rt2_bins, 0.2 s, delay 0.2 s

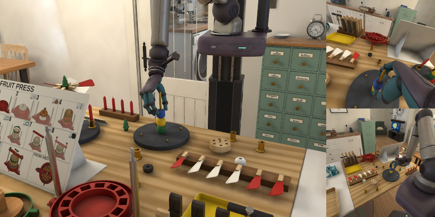R 443 -179 119, 15 37 -92, 93 -37 0, 42, tips 15 18 124, 24 75 125, 6 76 125, -10 41 59, -22 40 54. Base. Camera 1442 183 537, -88 -31 -36, -32 95 -3

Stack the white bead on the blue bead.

0 136 146 154 128 129 107 131 128 128 128 128 128 128 128 128 128 128 128 129 128 128 129 128 128 128
